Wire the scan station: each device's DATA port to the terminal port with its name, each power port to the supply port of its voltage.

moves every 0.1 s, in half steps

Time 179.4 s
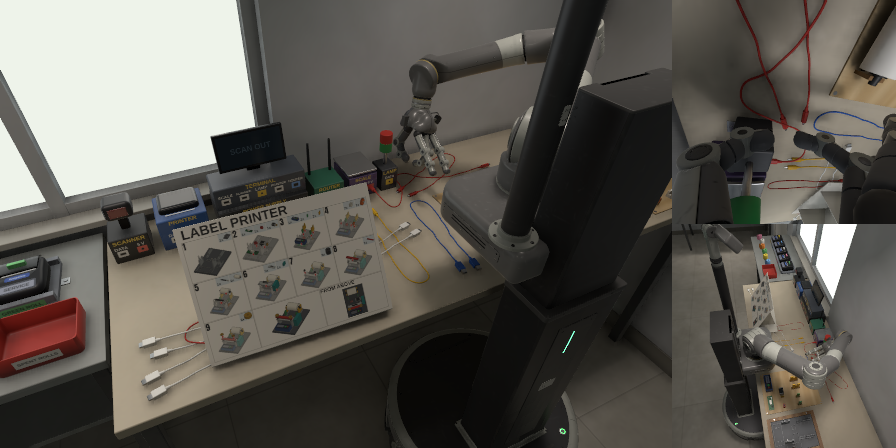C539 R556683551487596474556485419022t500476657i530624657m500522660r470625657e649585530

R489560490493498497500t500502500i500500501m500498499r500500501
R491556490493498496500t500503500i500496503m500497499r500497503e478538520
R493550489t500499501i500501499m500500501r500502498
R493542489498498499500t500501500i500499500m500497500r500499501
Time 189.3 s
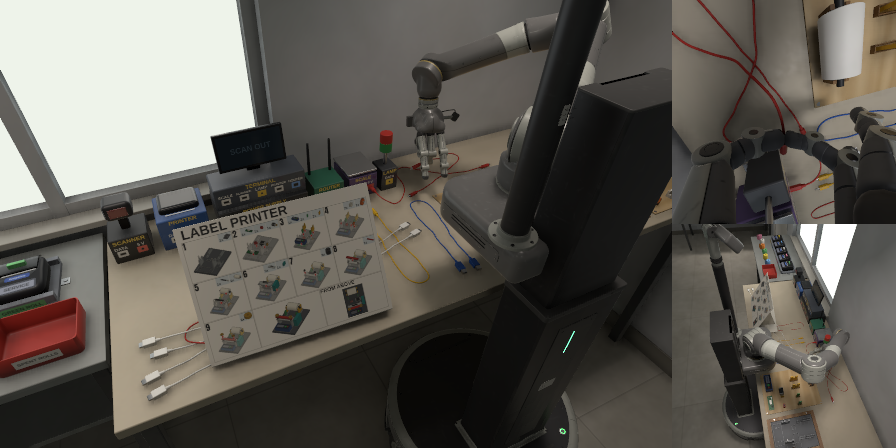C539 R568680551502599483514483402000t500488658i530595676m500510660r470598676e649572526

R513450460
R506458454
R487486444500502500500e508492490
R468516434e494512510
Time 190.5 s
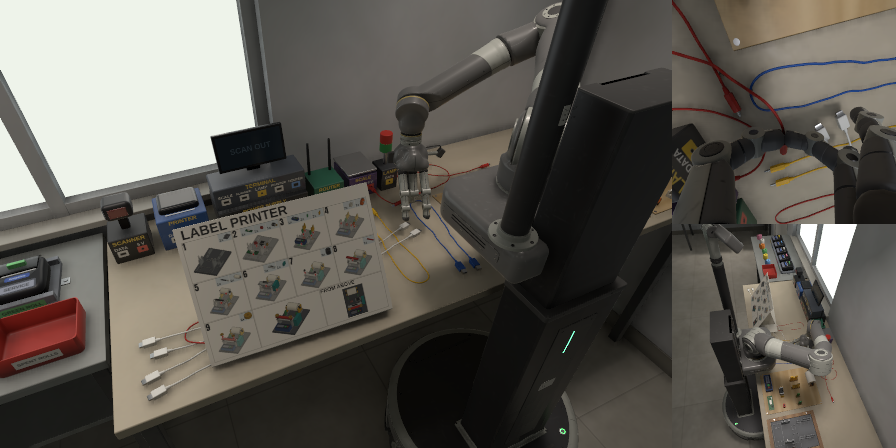C539 R549692514502599486510486402000t500488658i530595676m500510660r470598676e635578535

R481550474e470540521
R496544491r500501499e484532512
R502526500500500500500t500501498i500507496m500496497r500507496e493518506
Rt500495500i500512493m500505500r500515491e500508502
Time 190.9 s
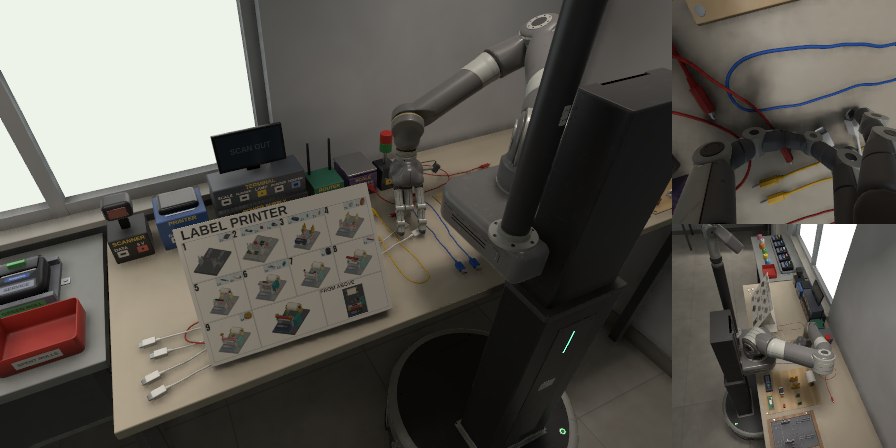C539 R547700510502599485509484402000t500489657i530601673m500508659r470599675e631585538

R498506500t500491501i500520487m500510501r500516490
Rt500490501i500515491m500510501r500516489
Rt500490502i500513490r500513490
Rt500492501i500508493r500510492
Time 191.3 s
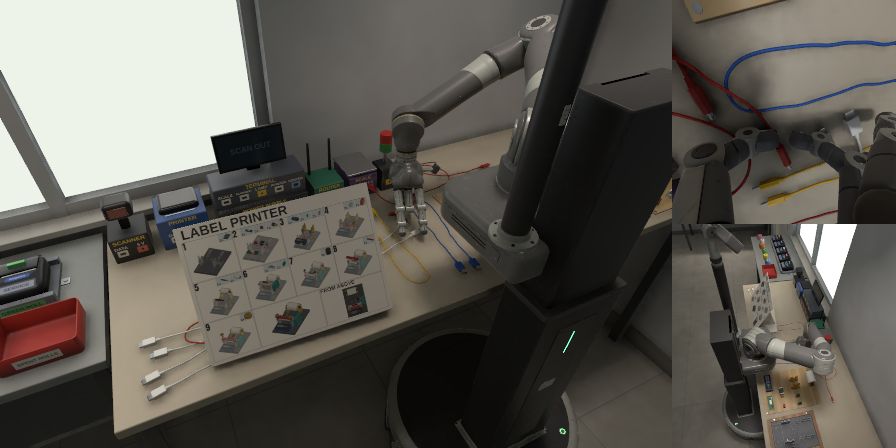C539 R547701510501599486509485401012t500482657i530620661m500517660r470619662e631585538

Rt500494502
Rt500495502i500505496
hold
Ri500505496
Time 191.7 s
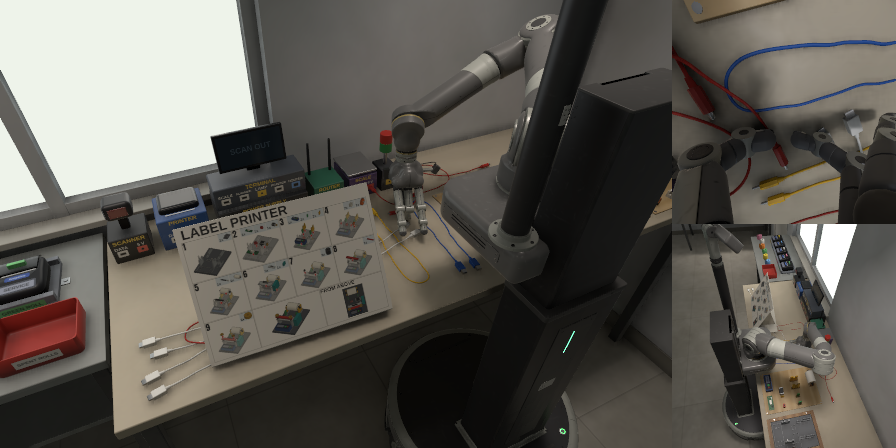C539 R547701510501599486509486401017t500478657i530623659m500518660r470624657e631585538

Rt500497503i500502498
Rt500498503
R499496502t500494503i500501499m500504500
R499476502500496500500
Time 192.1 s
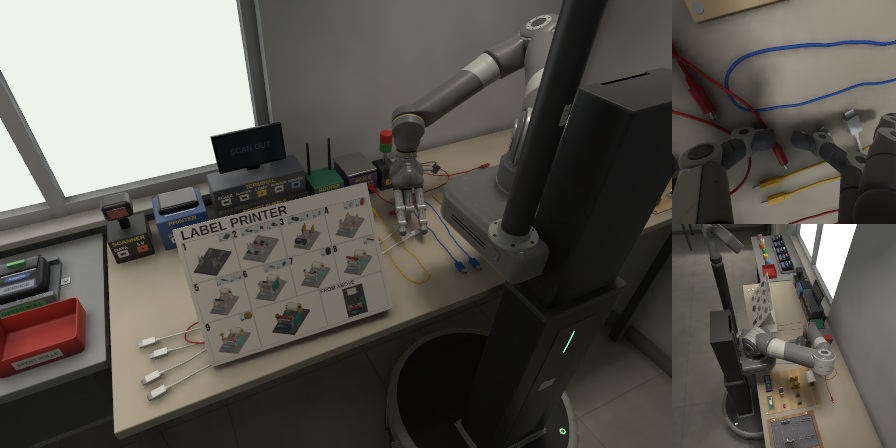C539 R547700510501599486509486401019t500477658i530623659m500519660r470625657e631585538

R499454504500490500500m500503500
R496434511500472500500t500500499e501452485
R494432518500454500500t500502498e492450485
R495468515500456500500t500503498e484472493
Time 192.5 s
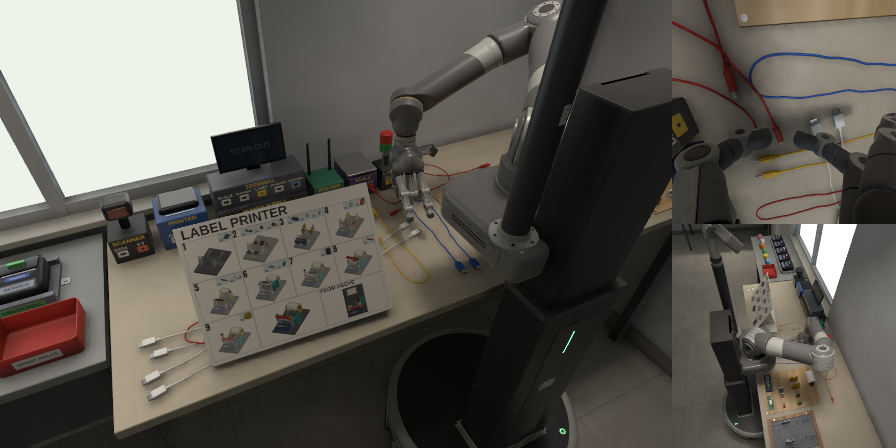C539 R546688513504599487529487405025t500473659i530623659m500522660r470625657e631575535

R496508509500470498500t500502499
R499516504500486498500
R500506502500496500500
hold
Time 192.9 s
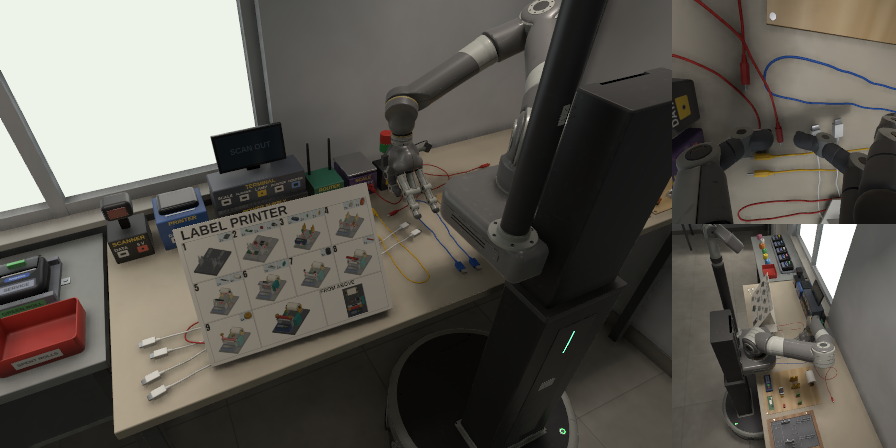C539 R546689514506599487543486411023t500475658i530623658m500522660r470625657e628575536

hold
R496522501500488500500t500503500m500498500
R493542504500474500500t500501499i500501499m500497499
R493544504500476500500t500503500i500502498m500497500e475526514
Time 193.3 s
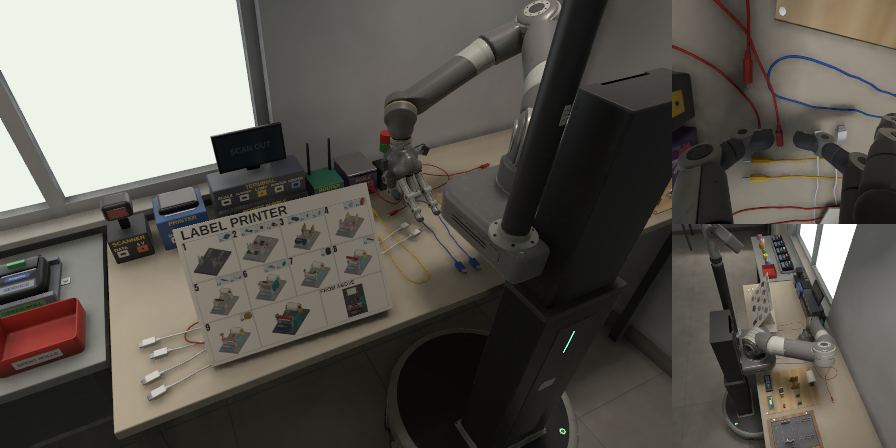C539 R545694514507599488551486415021t500476658i530623659m500521660r470625657e625577537

R498538500500486500500t500501500i500501499
R501530498t500503499i500499500m500496498r500498502
R501524498500498500500t500499500i500502498m500499500r500500499
R500514498t500502499i500502498m500497499r500499501
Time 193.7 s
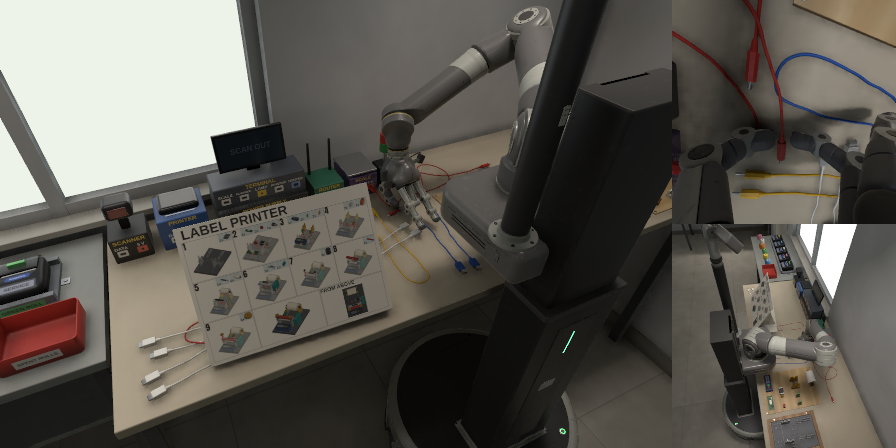C539 R545701514508599488557486419016t500478657i530619662m500517659r470624658e622581539

Rt500502500i500505495m500500501r500501499
Rt500501500i500504496m500498499r500502498
Rt500502501i500505496m500498501r500503497
Rt500504501m500496501
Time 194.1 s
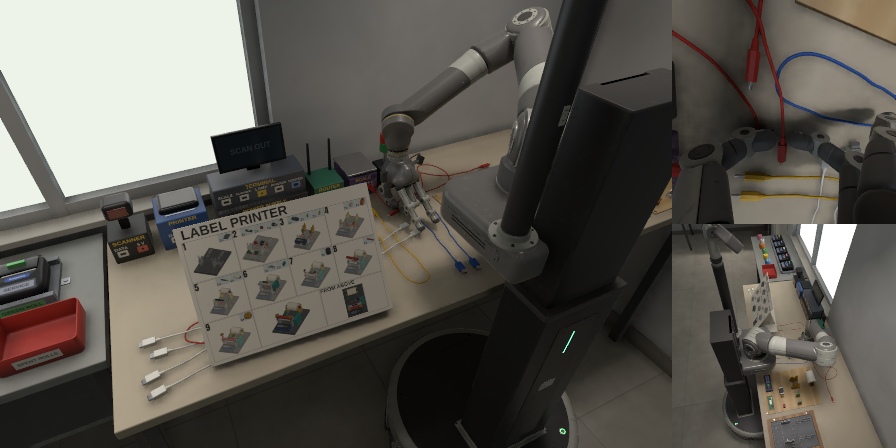C539 R545701514508599489557486419013t500479657i530620661m500516659r470622660e622581539

Rr500503497
Rt500505500m500495500
Rt500505500m500495500
Rm500495500
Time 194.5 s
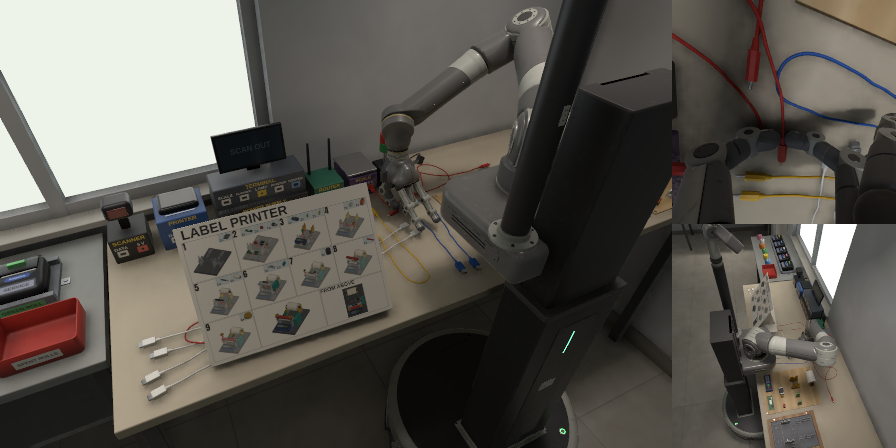C539 R544701514508599489557486419003t500484658i530623659m500510660r470621660e622581539

Rt500504500m500495500
Rt500504500m500495500
Rt500505500m500495500
Rt500501499m500498499
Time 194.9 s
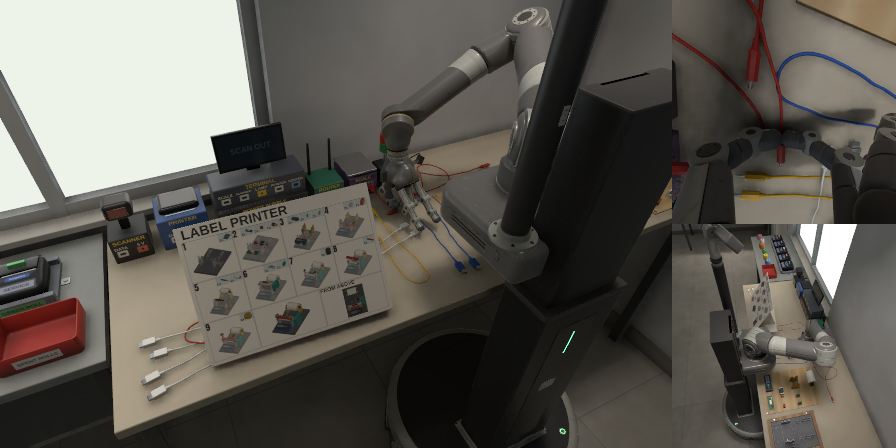C539 R544701514508599489557486419000t500486659i530623659m500507661r470621660e622581539

Rt500504498i500499500m500494497r500501499
Ri500497502m500494496r500499501
Rt500505498i500496503r500497502
R504498499i500497502m500493496r500496503
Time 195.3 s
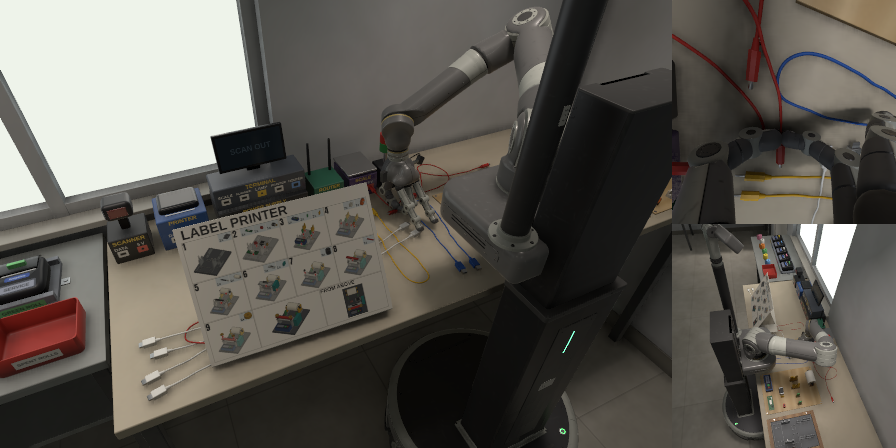C539 R544701514508599489557486419000t500486658i530615665m500506661r470618663e622581539

R504474499500506500500t500506497i500498501r500495504
R501448498500510500500i500499501m500492495r500492506e518472488
R493436497500512500500i500499500m500491494r500492506e515470486
R485440497500518500500e507474488
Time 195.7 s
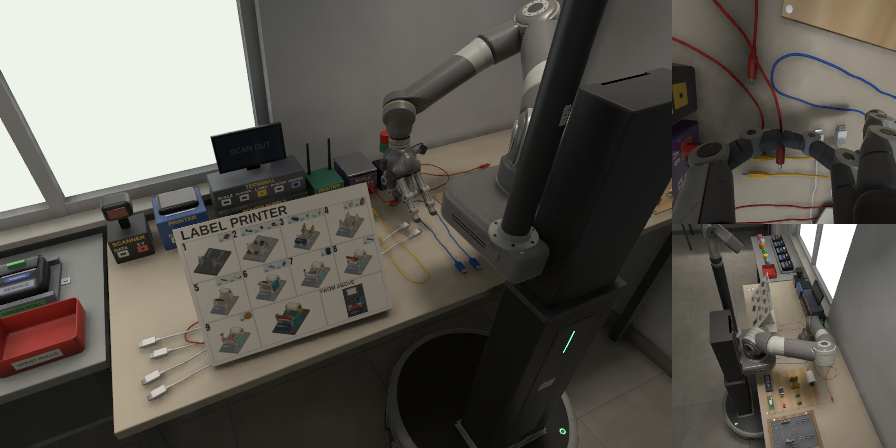C539 R544690514507599488550487414000t500486658i530610669m500506661r470610669e625576537

R470454497500538498500t500506496i500499501r500496502e497490497
R457470494498556500500i500493504r500499501e491506504
R446484490498566500500i500492505r500498501e482518510
R440492489500570500500i500495503r500496502e473526515
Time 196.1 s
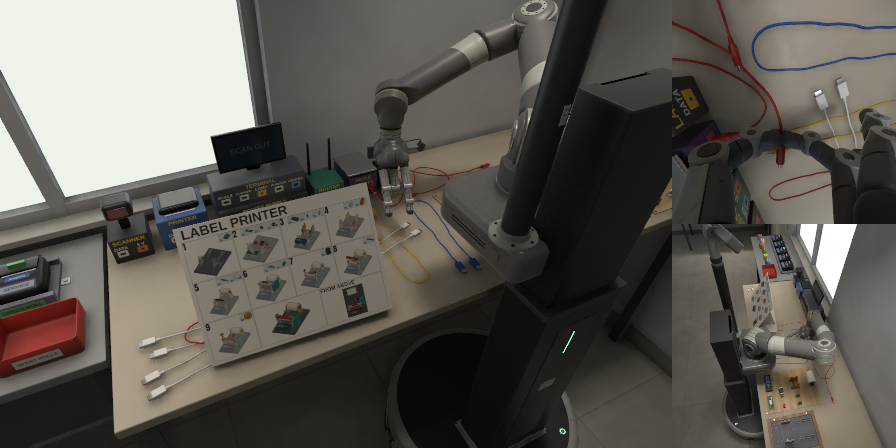C539 R534684512502599486509486401000t500486658i530604672m500506661r470607671e623576537

R436496488500568500500t500506497i500496502r500497502
R436496488500568500500r500496502
R436496488500570502500e463522511
R436496488500570502500i500497501r500498501e463524511
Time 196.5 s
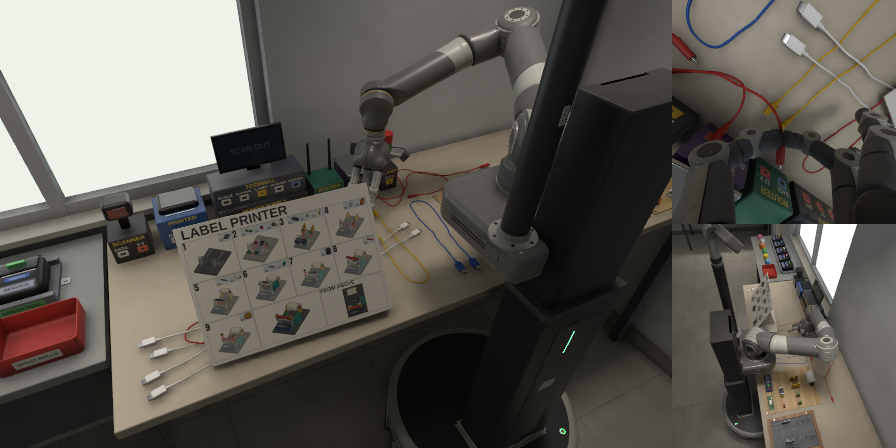C539 R519683510495599488457487411000t500486658i530600674m500506661r470602673e614581540

R438496488500568502500i500497501r500497501e461520509
R440500489500568502500e459518508
R450510495500560502500i500496502r500497501e463522507
R461522501499548502500r500496502
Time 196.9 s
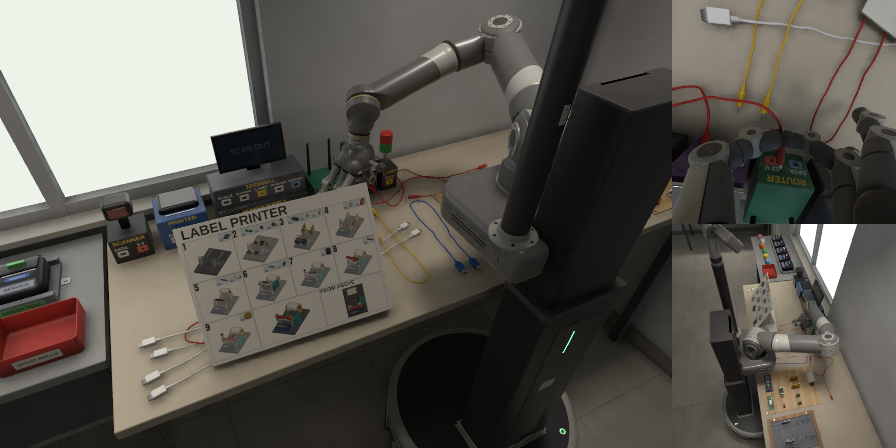C539 R507685508489599492421487440000t500486658i530596676m500506661r470599674e605585542

R475536508499534502500
R484542512500522500500i500499500r500496502
R491544514500516500500
R495542514500514502500
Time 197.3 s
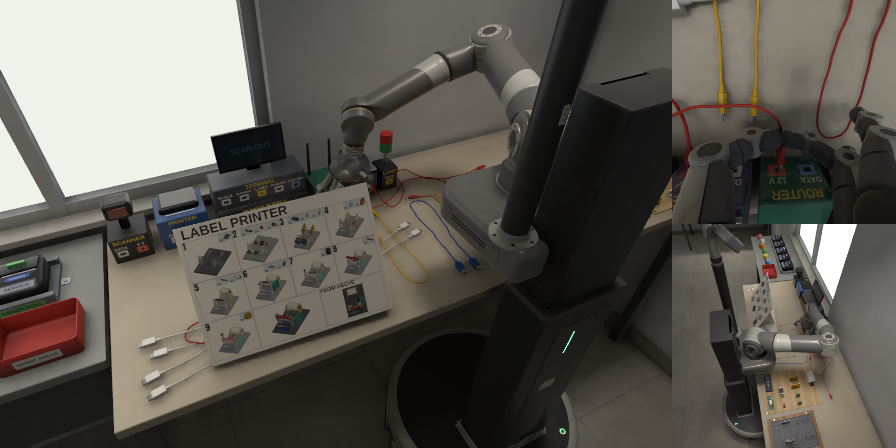C539 R503694511488599493411486456000t500486658i530594676m500506661r470595676e600591543

R498526509500508502500e499522502
Re502512501
hold
hold
hold
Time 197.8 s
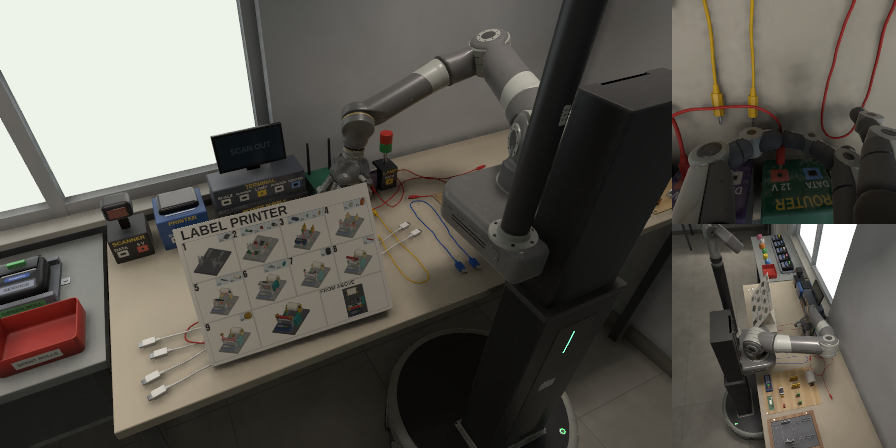C539 R503696512487599494411486457000t500486658i530595676m500506661r470595676e600594544

R499498502
R497494507
R498494509
R498496509
